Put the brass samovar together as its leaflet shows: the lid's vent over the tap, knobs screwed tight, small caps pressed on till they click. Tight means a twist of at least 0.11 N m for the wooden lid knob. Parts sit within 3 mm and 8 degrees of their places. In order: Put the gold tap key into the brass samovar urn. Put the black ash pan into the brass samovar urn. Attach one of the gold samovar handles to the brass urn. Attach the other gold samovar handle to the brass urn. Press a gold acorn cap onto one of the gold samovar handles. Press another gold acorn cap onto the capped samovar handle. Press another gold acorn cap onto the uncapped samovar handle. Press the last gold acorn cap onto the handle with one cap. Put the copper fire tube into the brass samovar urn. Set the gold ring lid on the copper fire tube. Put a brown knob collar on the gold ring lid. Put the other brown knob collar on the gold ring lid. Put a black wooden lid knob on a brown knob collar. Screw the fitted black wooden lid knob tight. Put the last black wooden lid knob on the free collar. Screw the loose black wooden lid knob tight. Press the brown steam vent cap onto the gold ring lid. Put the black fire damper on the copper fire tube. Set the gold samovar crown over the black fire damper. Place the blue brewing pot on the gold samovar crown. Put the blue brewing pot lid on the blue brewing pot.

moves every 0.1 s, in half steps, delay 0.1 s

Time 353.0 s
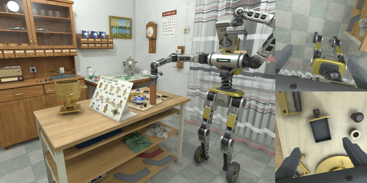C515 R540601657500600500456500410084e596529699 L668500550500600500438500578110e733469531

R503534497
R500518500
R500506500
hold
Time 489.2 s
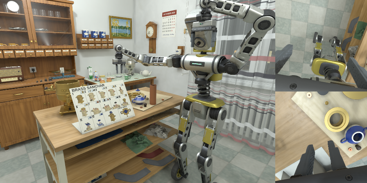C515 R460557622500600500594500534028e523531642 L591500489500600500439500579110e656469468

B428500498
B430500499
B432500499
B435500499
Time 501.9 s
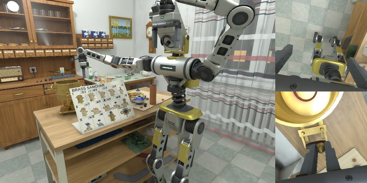C515 R386560587500600500464500593016e455528585 L527500433500600500437500577110e594469416

B520500501
B514500501
B507500500
hold
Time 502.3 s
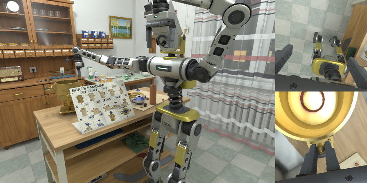C515 R379560581500600500464500593016e448528578 L521500428500600500436500577110e587469410

hold
hold
hold
hold
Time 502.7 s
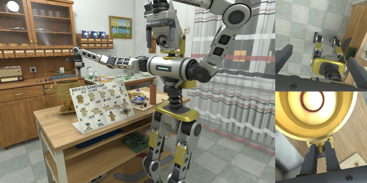C515 R380560582500600500464500593016e448528578 L522500428500600500436500577110e587469410

hold
R506508511
R509520524500502500500
R511536531
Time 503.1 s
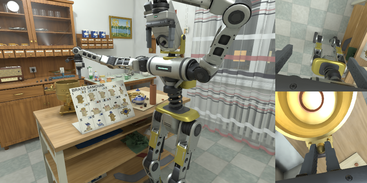C515 R381562584500600500464499593016e449529581 L522500428500600500436500577110e587469410

R510548528498502499500
R508546517
R504534506
R502518501
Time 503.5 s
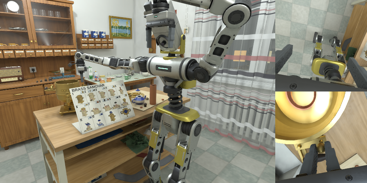C515 R382570588500600500465500594016e452531585 L522500428500600500436500577110e587469410

R500506500
hold
hold
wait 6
R502502501
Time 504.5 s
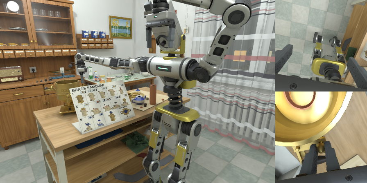C515 R382571588500600500465500594016e453531585 L522500428500600500436500577110e587469410

R502506501
R500508500
R500510500
R500508500
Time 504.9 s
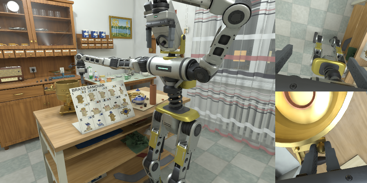C515 R382573588500600500465500594016e453532586 L522500428500600500436500577110e587469410

R502506501
hold
hold
hold
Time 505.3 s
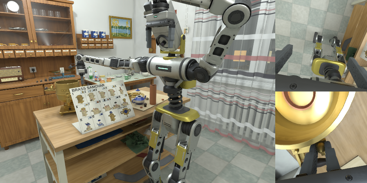C515 R382574588500600500465500594016e453532586 L522500428500600500436500577110e587469410

R502502501
R502506501
R502512501
R502514501
R502516501
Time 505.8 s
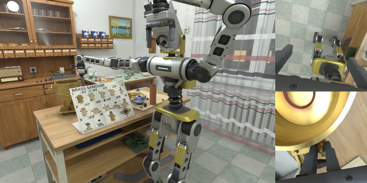C515 R382575588499600499465500594016e453532586 L522500428500600500436500577110e587469410

R502522501
R502524501
R502522501
R500522500
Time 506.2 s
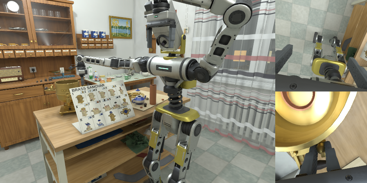C515 R382575588499600499465500594016e454532587 L522500428500600500436500577110e587469410

hold
R500522500502500496500
hold
hold
R502514501
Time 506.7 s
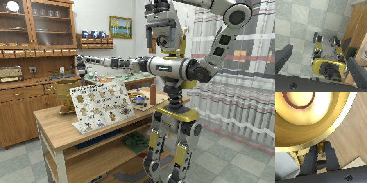C515 R382575588499600500466500594016e454532587 L522500428500600500436500577110e587469410

R502506501
R502502501
R502498501
R502496501
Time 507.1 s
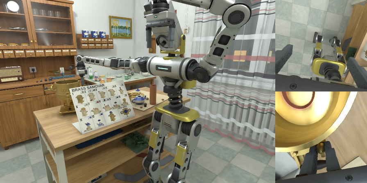C515 R382575588500600500466500594016e454532586 L522500428500600500436500577110e587469410

hold
R500494500
hold
hold
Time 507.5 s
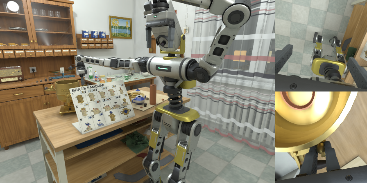C515 R382575588500600500465500594016e453532586 L522500428500600500436500577110e587469410

R502494501499500502512
hold
hold
hold
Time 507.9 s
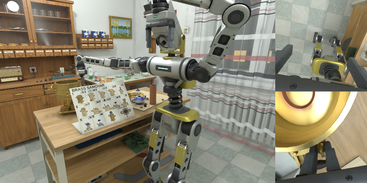C515 R382575588500600500465500594016e454532587 L521499428500600500436500577110e587469410

hold
hold
R498500499
R499486497
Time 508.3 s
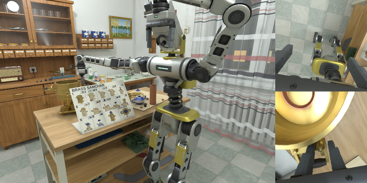C515 R382574588500600500466500594028e454532587 L522500428500600500436500577110e587469410

R501466498
R501442492
R501430483500504500500
R500442474500530500500
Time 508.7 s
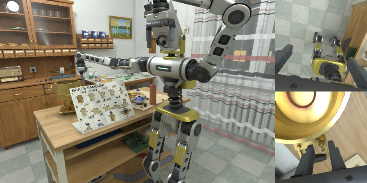C515 R382568587500600500465500594028e452531585 L522500428500600500436500577110e587469410

R501464472501558498500
R501480472501576498500
R501486472500584500500
R502492470500586500500
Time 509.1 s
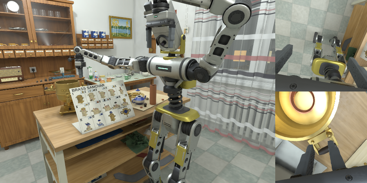C515 R382558582500600500501500600028e450529581 L522500428500600500436500577110e587469410

R502494466500584500500
R501496463500584500500e495500496
R501498463500584500500e499498497
R502498466498578499500
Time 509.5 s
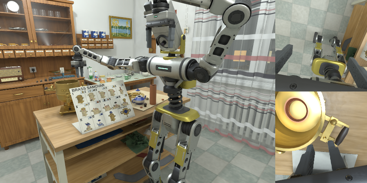C515 R383557575500600501558500581028e449530580 L522500428500600500436500577110e587469410

R501498468498568499500
R500498476500550500500
R500500485500534500500
R501500494500518500500e505498504
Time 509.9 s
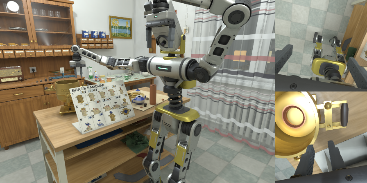C515 R383556568500600500590500544028e448531578 L522500428500600500436500577110e587469410

hold
hold
hold
B499500500
B492500500
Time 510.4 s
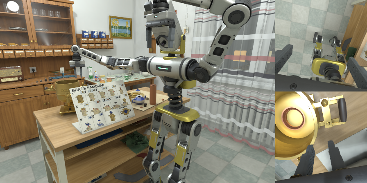C515 R383556567500600500593500537028e448530579 L522500428500600500436500577110e587469410

B480500501
B465500502
B453500503
B444500504
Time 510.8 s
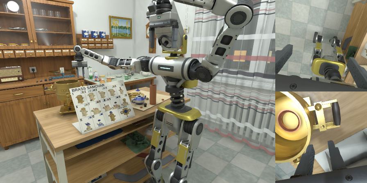C515 R388557571500600500593500537028e454530583 L527500432501600500436500577110e593469415

B439500504
B438500503
B442500503
B449499503
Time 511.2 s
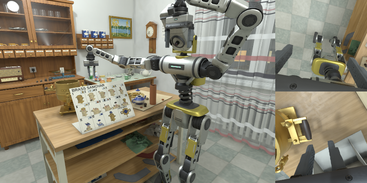C515 R410556588500600500592500538028e477530602 L550500451500600500435500576110e618469435

B459499503
B471500502
B486500501
B492500500
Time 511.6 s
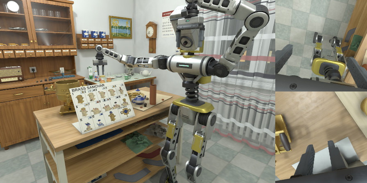C515 R421556597500600500592500539028e486530610 L563499461500600500435500576110e628469444

B486500498
B470500496
B456500495
B445501495
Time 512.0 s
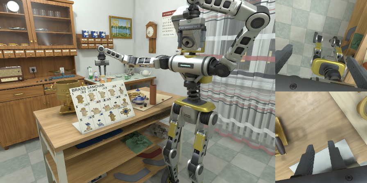C515 R425557601500600501592499539028e491530614 L566500464501600501435500576110e632469448

B439501494
B437500493
B440500494
B447500495
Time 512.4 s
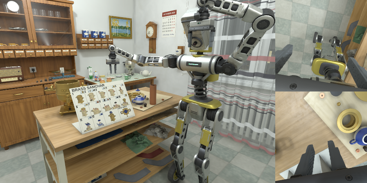C515 R449556624500600500593500537028e517530637 L587500484500600500437500577110e654469467

B457500495
B470500496
B485500498
hold
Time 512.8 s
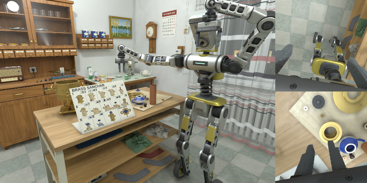C515 R462556636500600500593500536028e527530646 L599499495500600500438500578110e663469475

hold
hold
hold
hold
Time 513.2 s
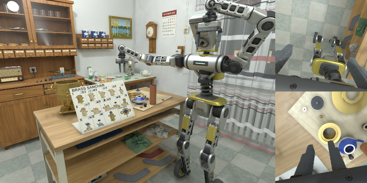C515 R462556636500600500593500535028e528530647 L599500495500600500438500578110e664469476

hold
R500502500
R499514502
R498530504
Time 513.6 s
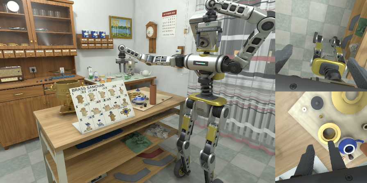C515 R462557636500600500593500535028e528531647 L599500495500600500438500578110e664469476

R499552506
R499568508
R498582510
R498592510
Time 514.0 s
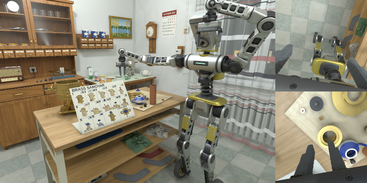C515 R462567638500600501594500535028e530533650 L599500495500600500438500578110e664469476

R497598512
R497598512
R497598512
R498594510
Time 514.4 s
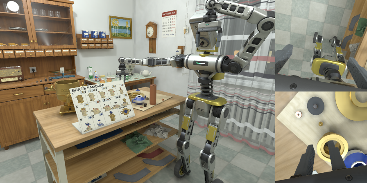C515 R462587640500600500593500535028e532537653 L599500495500600500438500578110e664469476

R499586508
R499572508500502500500
R498554506
R499536502
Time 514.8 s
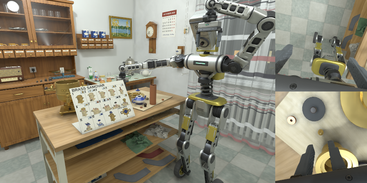C515 R461605642500600500594500535028e532542651 L599500495500600500438500578110e664469476

R500518500
hold
hold
hold
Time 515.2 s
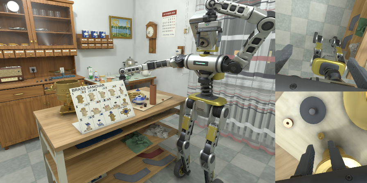C515 R461610642500600500594500535028e532544650 L599500495500600500438500578110e664469476

R499518502
R499536502
R500552500
R500558500
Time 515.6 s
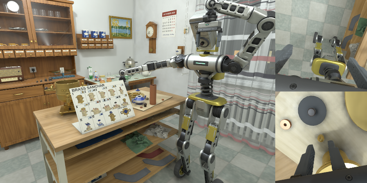C515 R461615642500600500594500535028e532545649 L599500495500600500438500578110e664469476

R500552500
R498540499
R498522499
hold
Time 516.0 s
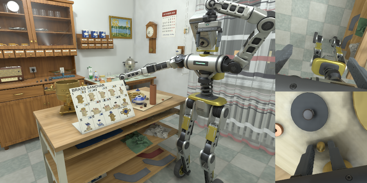C515 R461625642500600500594500535028e531550645 L599500495500600500438500578110e664469476

R500500500
R500500500500500500472
hold
hold
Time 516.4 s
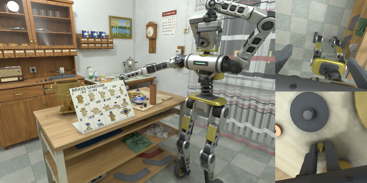C515 R461626642500600500594500535016e530551644 L599500495500600500438500578110e664469476

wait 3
R500484500e502484510
R500464500
R502440501
R501424498
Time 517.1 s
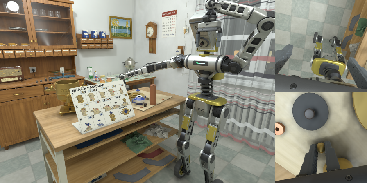C515 R461622642500600500594500535016e531548646 L599500495500600500438500578110e664469476

R501408498
R502402496498494499500
R502404494500468500500
R501414492500438500500
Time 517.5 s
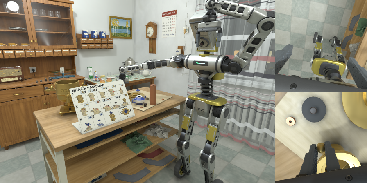C515 R461604642500600500593500536016e532541651 L599500495500600500438500578110e664469476

R501420492500422500500
R500420489500418500500
R502420490500418500500
R502422490500420500500
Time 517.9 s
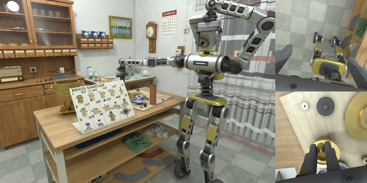C515 R462586640500600500563500577016e533536653 L599500495500600500438500578110e664469476

R502430490500426500500
R502440490501436498500
R501456492501452498500
R500470496500468500500
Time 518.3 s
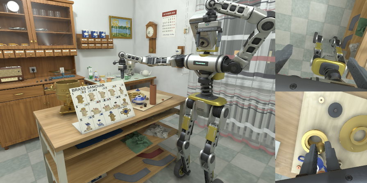C515 R462571638500600500515500599016e531534651 L599500495500600500438500578110e664469476

R499486497500484500500
hold
R500500500
R500500500500500500500
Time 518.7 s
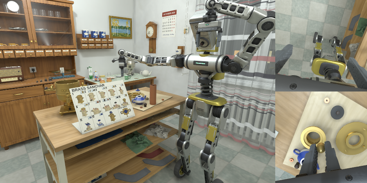C515 R462567637500600500500500600016e530533649 L599500495500600500438500578110e664469476

B501500500
B508500501
B522500502
B537500503
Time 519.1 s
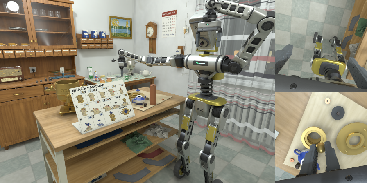C515 R461566636500600500500500600016e529533648 L598499494500600500438500578110e663469475

B549500505
B556500506
R500500500 B560500506
B558501505
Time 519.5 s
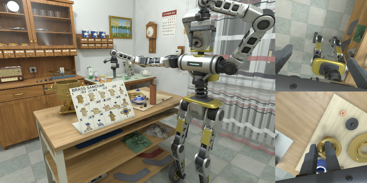C515 R443567620500600500498500600016e513533635 L582500480500600500436500577110e650469464

B552501505
B542500504
B529500503
B513500501
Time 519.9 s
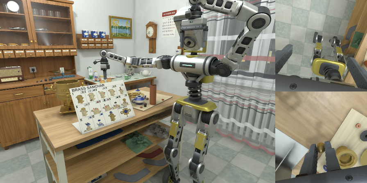C515 R426567604501600500497500600016e495533619 L567500465500600500435500576110e634469449

B508500500
R506498502499500502500 B516500498
R498500499 B533500496
B547500495
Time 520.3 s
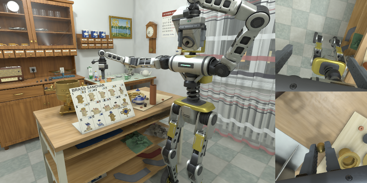C515 R421566600499600499497500600016e488533613 L561499461500600500436500577110e626469443

B557500494
B561499493
R502500501 B560499493
B554500494
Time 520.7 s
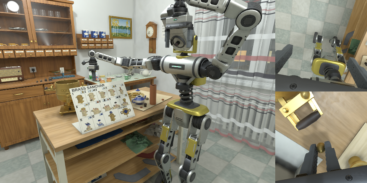C515 R404566588500600500499500600016e474533603 L543500447500600500437500578110e610469431

B545500496
B532500497
B516500498
hold
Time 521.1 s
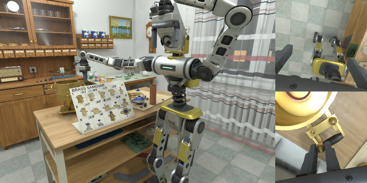C515 R391567579500600500500500600016e460533592 L527500436501600500438500578110e594469418

hold
hold
hold
hold
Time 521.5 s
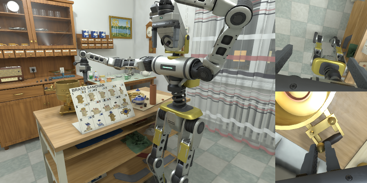C515 R392567580500600500500500600016e460533592 L528500437500600500438500579110e593469417

hold
R498500499
R487506490
R476514481
